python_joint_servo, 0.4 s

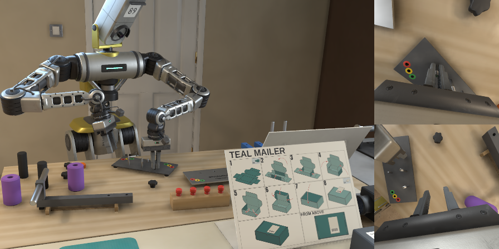R joints 66 50 -79 129 63 -80 30, 373 -125 124, 23 19 -96, 73 -68 4, 34. L joints 66 23 -89 96 67 -85 59, 403 51 31, 0 0 -100, -26 -97 0, 8. Torso joints 419. Base. Camera 1766 -696 670, -80 53 -28, 54 84 4
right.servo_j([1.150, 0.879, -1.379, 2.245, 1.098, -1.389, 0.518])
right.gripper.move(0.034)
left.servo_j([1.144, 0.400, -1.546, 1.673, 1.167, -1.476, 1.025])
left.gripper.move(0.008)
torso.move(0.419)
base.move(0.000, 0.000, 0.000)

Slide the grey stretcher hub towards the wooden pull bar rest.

right.servo_j([0.999, 0.638, -1.479, 2.355, 0.735, -1.472, 0.941])
left.servo_j([1.146, 0.399, -1.549, 1.673, 1.164, -1.485, 1.029])
left.gripper.move(0.000)
